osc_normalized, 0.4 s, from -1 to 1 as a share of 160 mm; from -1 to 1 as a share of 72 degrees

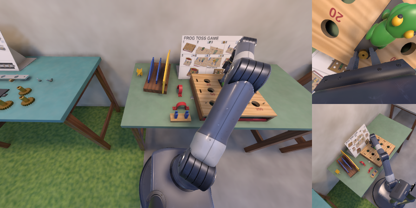R 584 -313 89, 1 0 -100, -80 60 0, 34. Base. Head 0 53. Camera 15 152 561, 60 0 -80, 0 -100 0

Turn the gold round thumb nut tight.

[0.000, -0.003, 0.002, -0.006, 0.003, 0.669, 0.39, 0.000, 0.000, 0.000, 0.000, 0.000]
